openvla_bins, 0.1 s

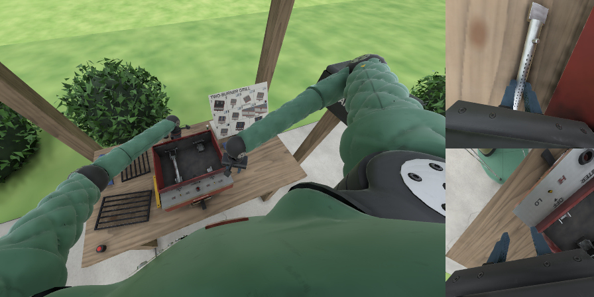R 54 108 752, 0 54 84, -98 -16 10, 45. L -294 -13 1062, 8 72 69, 34 63 -70, 18. Base. Head -21 56. Camera 891, 0 -56 -83

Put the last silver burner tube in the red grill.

128 128 128 128 128 128 103 128 122 119 128 128 128 0 128 128 128 128 128
